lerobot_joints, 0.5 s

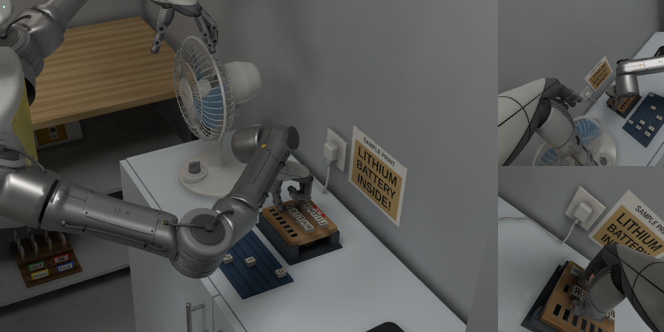R joints 65 25 -54 79 -139 72 -136, 695 45 876, 0 0 -100, 96 29 0, 16, tips 15 26 134, 17 71 135, 7 47 77, -11 44 70. L joints 103 69 -52 119 -89 101 -107, 465 144 1248, 0 0 -100, -100 0 0, 104, tips 9 10 133, 25 -112 135, 6 -113 135, -11 -113 131. Torso joints 698. Base. Camera 355 -1420 1990, 13 82 -56, 99 -16 1
{"right_j1.pos": 65.2, "right_j2.pos": 24.8, "right_j3.pos": -53.7, "right_j4.pos": 79.2, "right_j5.pos": -139.1, "right_j6.pos": 71.8, "right_j7.pos": -135.9, "right_grip.pos": 16, "right_thumb_x.pos": 14.6, "right_thumb_y.pos": 26.2, "right_thumb_z.pos": 133.9, "right_index_x.pos": 16.7, "right_index_y.pos": 71.0, "right_index_z.pos": 134.5, "right_middle_x.pos": 7.1, "right_middle_y.pos": 46.6, "right_middle_z.pos": 77.3, "right_ring_x.pos": -10.6, "right_ring_y.pos": 43.7, "right_ring_z.pos": 70.0, "left_j1.pos": 102.6, "left_j2.pos": 68.5, "left_j3.pos": -51.7, "left_j4.pos": 118.6, "left_j5.pos": -89.4, "left_j6.pos": 100.7, "left_j7.pos": -106.8, "left_grip.pos": 100, "left_thumb_x.pos": 8.8, "left_thumb_y.pos": 9.9, "left_thumb_z.pos": 133.1, "left_index_x.pos": 24.9, "left_index_y.pos": -112.5, "left_index_z.pos": 134.8, "left_middle_x.pos": 6.5, "left_middle_y.pos": -112.6, "left_middle_z.pos": 135.3, "left_ring_x.pos": -11.4, "left_ring_y.pos": -113.3, "left_ring_z.pos": 131.3, "t1.pos": 698.1, "forward.pos": 0.0, "left.pos": 0.0, "turn_left.pos": 0.0}

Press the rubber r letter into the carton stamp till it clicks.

{"right_j1.pos": 64.8, "right_j2.pos": 26.8, "right_j3.pos": -54.1, "right_j4.pos": 84.7, "right_j5.pos": -139.2, "right_j6.pos": 74.3, "right_j7.pos": -133.1, "right_grip.pos": 14, "right_thumb_x.pos": 14.6, "right_thumb_y.pos": 29.2, "right_thumb_z.pos": 133.9, "right_index_x.pos": 16.3, "right_index_y.pos": 72.3, "right_index_z.pos": 134.9, "right_middle_x.pos": 7.0, "right_middle_y.pos": 46.9, "right_middle_z.pos": 80.5, "right_ring_x.pos": -10.7, "right_ring_y.pos": 43.7, "right_ring_z.pos": 70.4, "left_j1.pos": 102.6, "left_j2.pos": 68.5, "left_j3.pos": -51.7, "left_j4.pos": 118.6, "left_j5.pos": -89.4, "left_j6.pos": 100.7, "left_j7.pos": -106.8, "left_grip.pos": 100, "left_thumb_x.pos": 8.8, "left_thumb_y.pos": 9.9, "left_thumb_z.pos": 133.1, "left_index_x.pos": 24.9, "left_index_y.pos": -112.5, "left_index_z.pos": 134.8, "left_middle_x.pos": 6.5, "left_middle_y.pos": -112.6, "left_middle_z.pos": 135.3, "left_ring_x.pos": -11.4, "left_ring_y.pos": -113.3, "left_ring_z.pos": 131.3, "t1.pos": 698.2, "forward.pos": 0.1, "left.pos": 0.0, "turn_left.pos": 0.0}
